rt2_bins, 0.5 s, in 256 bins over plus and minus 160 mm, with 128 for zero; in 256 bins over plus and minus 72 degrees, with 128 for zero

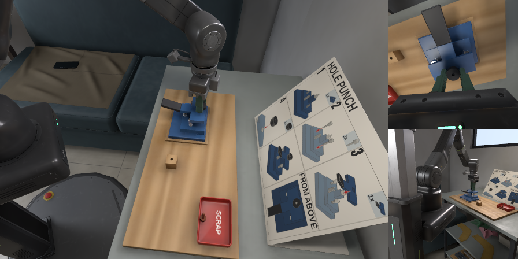R 581 -124 871, 0 0 -100, 72 69 0, 28. Camera 312 -538 1346, 33 55 -77, 87 -48 3

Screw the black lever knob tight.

0 128 128 127 128 128 32 216
